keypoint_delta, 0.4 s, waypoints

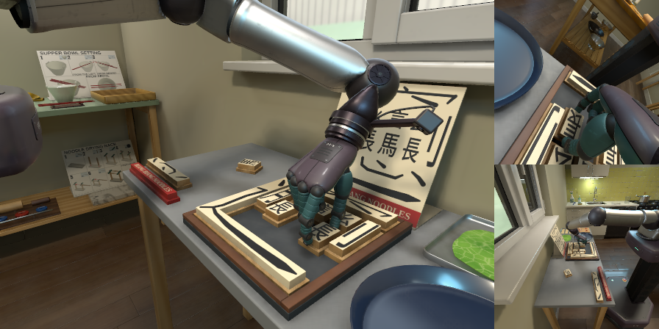R 109 251 390, 0 100 0, -80 0 -60, 29, tips 16 16 124, 15 75 125, 6 45 63, -10 43 56, -22 42 51. Base. Camera 288, 0 35 94, 100 1 0

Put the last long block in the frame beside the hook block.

R505501504489499490513499508t501513498i501487498m500500500r500500500l500500500
